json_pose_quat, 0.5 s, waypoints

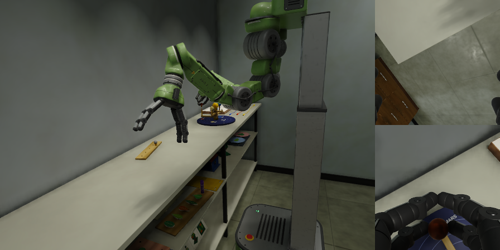R 649 -423 144, 50 -31 -81, -51 -86 1, 0, tips 19 -6 145, 18 7 146, -18 18 146, -18 -17 146. L 293 675 246, 4 49 -87, -54 -72 -44, 126, tips 18 74 147, 18 -74 147, -18 -74 147, -18 74 147. Base. Camera -82 1216 437, 45 -86 -25, -89 -45 -7
{"right": {"position": [0.649, -0.423, 0.144], "rotation": [0.085, 0.917, -0.253, 0.296], "gripper": 0.000, "thumb": [0.019, -0.006, 0.145], "index": [0.018, 0.007, 0.146], "middle": [-0.018, 0.018, 0.146], "ring": [-0.018, -0.017, 0.146]}, "left": {"position": [0.293, 0.675, 0.246], "rotation": [0.251, -0.926, 0.277, 0.054], "gripper": 0.126, "thumb": [0.018, 0.074, 0.147], "index": [0.018, -0.074, 0.147], "middle": [-0.018, -0.074, 0.147], "ring": [-0.018, 0.074, 0.147]}, "base": [0.000, 0.000, 0.000]}

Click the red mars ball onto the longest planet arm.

{"right": {"position": [0.649, -0.423, 0.134], "thumb": [0.019, -0.003, 0.144], "index": [0.018, 0.003, 0.145], "middle": [-0.018, 0.015, 0.145], "ring": [-0.018, -0.014, 0.145]}}
